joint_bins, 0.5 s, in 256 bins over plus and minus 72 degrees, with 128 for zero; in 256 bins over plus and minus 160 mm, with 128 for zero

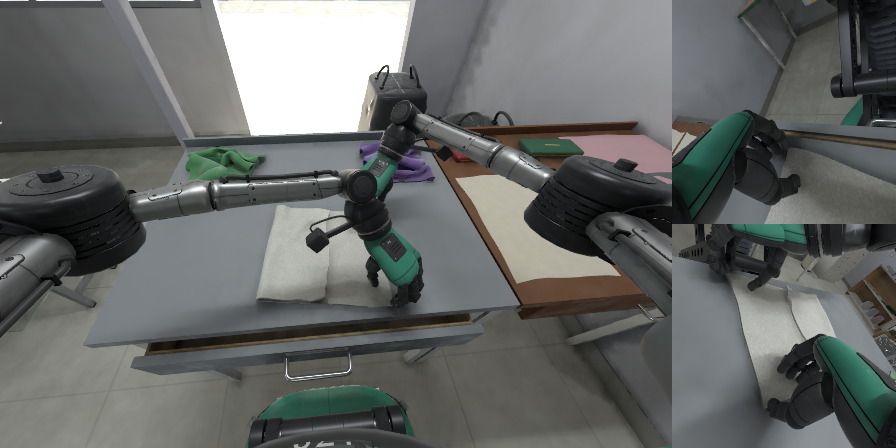R joints 82 27 -80 54 114 -95 -106, 535 -134 827, -3 2 -100, -67 74 3, 35, tips 15 22 124, 21 72 126, 4 72 126, -13 72 121, -27 74 109. L joints 85 12 -95 90 113 -65 -70, 331 -126 826, -3 -3 -100, 75 66 -4, 35, tips 15 -22 124, 21 -72 126, 4 -72 125, -12 -72 121, -28 -74 110. Torso joints 220. Base. Head -5 42. Camera 148 -7 1265, 63 -6 -78, -9 -100 1

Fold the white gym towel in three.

127 128 128 129 128 129 128 92 128 128 128 128 128 128 128 128 128 128 128 128 128 128 128 127 128 128 126 128 128 126 93 128 128 128 128 128 128 128 128 128 128 128 128 128 128 128 128 128 128 128 128 128
